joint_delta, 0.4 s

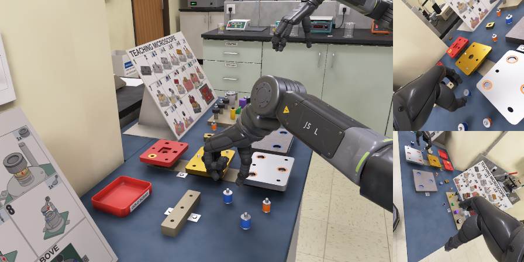R joints 109 77 -78 111 108 -76 -8, 416 -304 234, 0 0 -100, 71 70 0, 96, tips 15 -12 123, 21 106 124, 4 106 125, -13 107 122, -28 104 102. L joints 50 73 -44 121 64 -65 30, 451 304 64, 1 0 -100, -97 26 -1, 36, tips 15 -21 124, 23 -72 125, 6 -72 125, -10 -40 66, -21 -39 60. Torso joints 255. Base. Camera 264 906 439, 36 -84 -40, -92 -38 -2

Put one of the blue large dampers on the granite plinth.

Rt500500500r500500500l500500500 L489508497500496514500501t500500500i500500500m500500500r500500500l500500500 B500500500
